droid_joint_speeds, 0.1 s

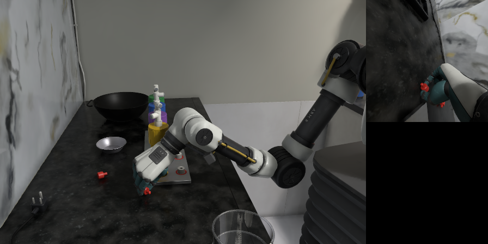R joints 24 6 104 7 -80 -40, 566 -276 21, 25 -37 -90, 84 55 0, 7, tips 15 30 124, 16 60 125, 6 44 66, -10 41 58, -21 40 52. Torso joints 323. Base. Camera 684 424 503, -29 -88 -37, -95 31 0

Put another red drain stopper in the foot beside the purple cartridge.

[-0.11, -0.02, 0.66, -0.03, -0.54, 0.07, 1.00, 0.000, -0.032, 0.011, 0.000, 0.030, 0.010, 0.000, 0.000, 0.000, 0.000, 0.000, 0.000, 0.000, 0.000, 0.000, 0.000, 0.000, 0.000, 0.00]
